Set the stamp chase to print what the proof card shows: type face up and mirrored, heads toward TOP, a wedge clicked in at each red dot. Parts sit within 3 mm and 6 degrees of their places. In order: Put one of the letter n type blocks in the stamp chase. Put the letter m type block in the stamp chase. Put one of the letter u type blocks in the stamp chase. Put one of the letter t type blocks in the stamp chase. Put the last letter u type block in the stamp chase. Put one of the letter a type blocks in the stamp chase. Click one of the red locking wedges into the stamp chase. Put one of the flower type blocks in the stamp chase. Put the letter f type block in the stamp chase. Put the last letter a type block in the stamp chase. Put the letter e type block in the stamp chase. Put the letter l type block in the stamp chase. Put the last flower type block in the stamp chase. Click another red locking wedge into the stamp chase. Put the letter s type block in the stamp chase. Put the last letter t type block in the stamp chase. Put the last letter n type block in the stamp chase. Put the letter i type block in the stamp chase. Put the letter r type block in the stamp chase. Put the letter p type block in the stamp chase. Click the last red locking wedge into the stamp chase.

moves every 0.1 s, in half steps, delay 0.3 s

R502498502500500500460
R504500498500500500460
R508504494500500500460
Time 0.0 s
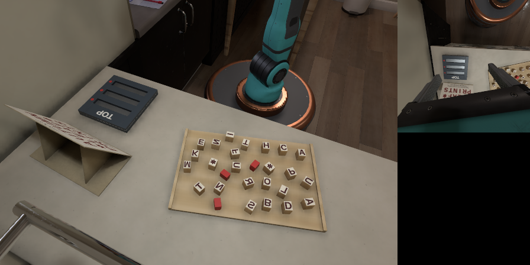C552 R468567417500600500599500485110

R521518477500502500460
R536538458500502500468
R553560434500504500500
R564576417500504500500
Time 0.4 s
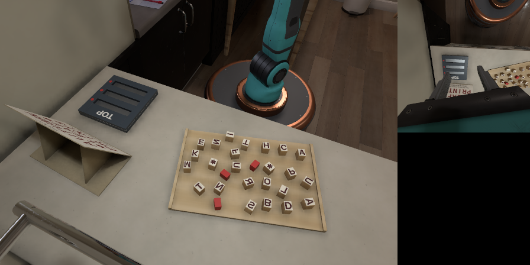C552 R470569415500600500599500484031

R572584407498504500500
R575588403498506500500
R577588404
R577588402498506500500
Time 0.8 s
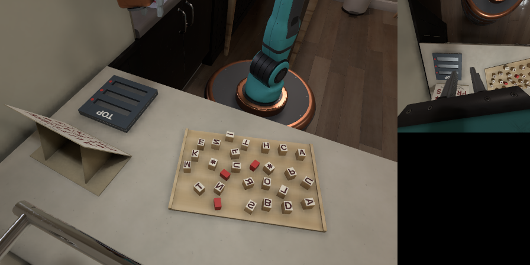C552 R479580403500600501598500482030

R577588402498506500500
R577590402498506500500
R577590402
R575590401498504500500
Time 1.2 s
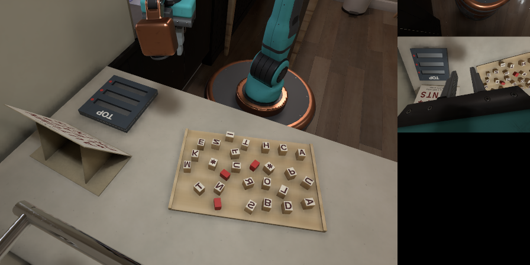C552 R491595386500600501598500479030

R575590401498506500500
R575590401498506500500
R572588407498506500500
R566584415
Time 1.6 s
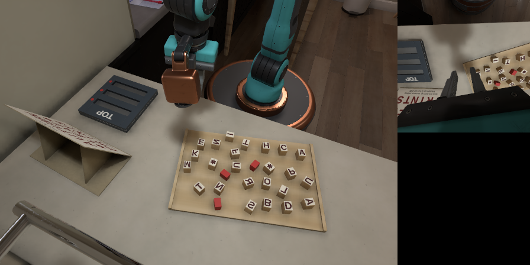C552 R503611369500600501597500476030

R551570436498504500500
R534550458
R519528479
hold
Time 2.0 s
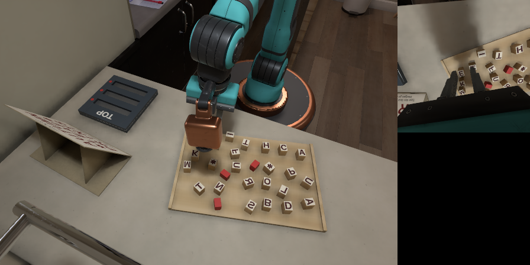C552 R515627354499600501596501473030

R504502498
hold
hold
hold
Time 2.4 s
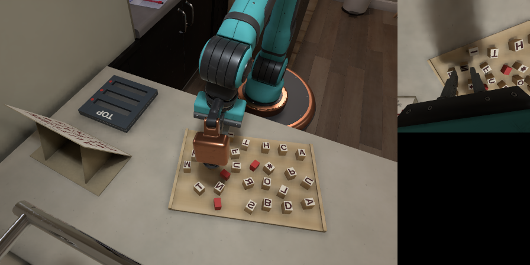C552 R517630352500600500596500473030

hold
hold
R502496502
hold
R502494502
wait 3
R502508502
R502518502500502500500
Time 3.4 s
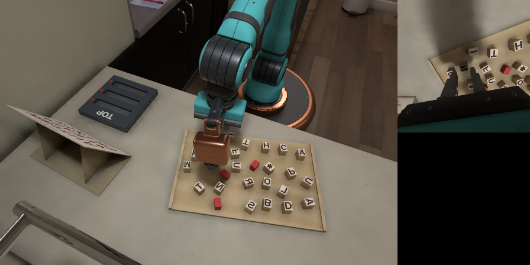C552 R517629352500600500596500473030

R504530502
R504534500
R502530500
R502522502
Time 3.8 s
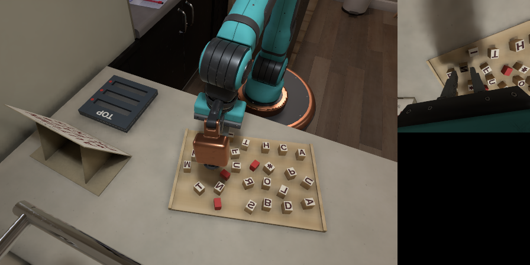C552 R517632352500600500596500472030

R500512502
R502506502500500500470
hold
hold
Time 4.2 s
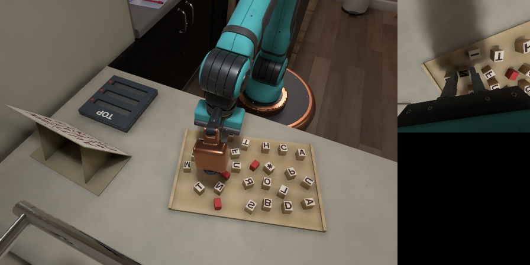C552 R517637352500600500596500472030

hold
R502496502
R502490502
R502482502
R502470500
R500460502
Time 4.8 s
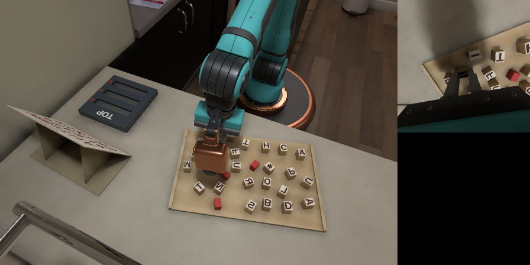C552 R517637352500600500596500472021

R494452504500504500500
R484452509500512500500
R457460520500534500500
R428470533500554500500
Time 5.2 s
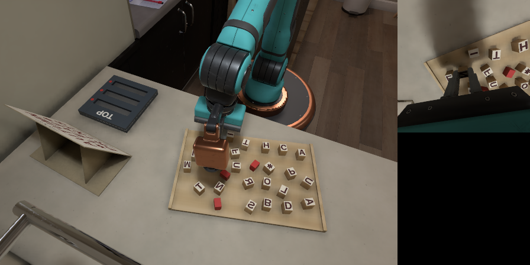C552 R517631352500600500596500472021

R398482545500576500500
R381492554500588500500
R371496560502598502500
R367498562502600502500
